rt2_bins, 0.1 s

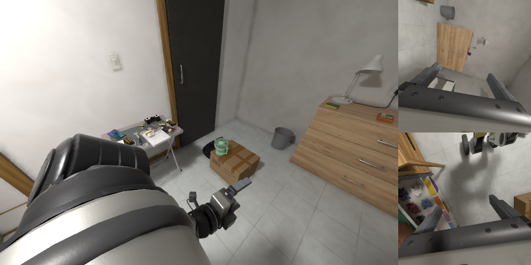R 300 -270 252, 0 0 -100, 0 100 0, 110. L 338 190 177, 98 0 -17, 17 0 98, 110. Base. Head 55 35. Camera 91 72 590, 47 67 -57, 82 -57 0

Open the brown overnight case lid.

0 128 128 128 128 128 128 0 128 128 128 128 128 128 0 148 128 128 128 128
